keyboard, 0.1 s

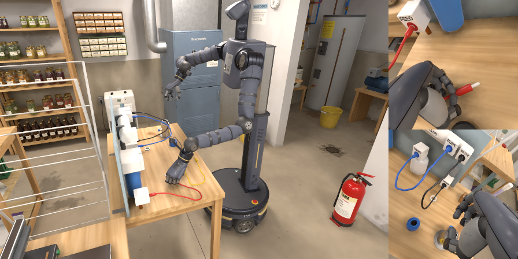R -136 495 1382, 6 99 -13, -91 0 -41, 8, tips 18 30 106, 18 64 108, 6 43 74, -10 41 66, -21 40 60. L -121 763 940, -15 95 28, 57 -15 81, 0, tips 18 -37 106, 19 -52 108, 6 -43 73, -10 -40 64, -22 -39 58. Base. Camera 766, 0 45 89, 100 1 0

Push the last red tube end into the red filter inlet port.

L> a1 r13 s2 q2 thumb 0 -1 0 middle 0 0 -1 ring 0 0 -1
